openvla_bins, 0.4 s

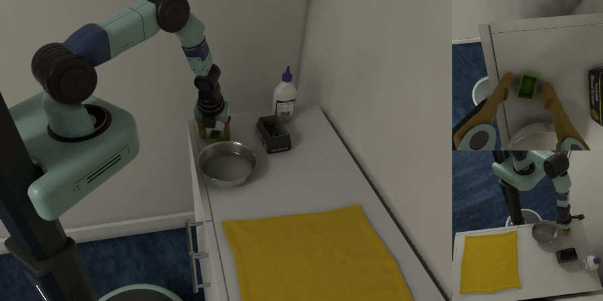R -32 -48 1062, 5 55 84, 98 12 -14, 52. Camera 679, 0 -76 -65

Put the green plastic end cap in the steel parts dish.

128 128 128 128 128 128 57
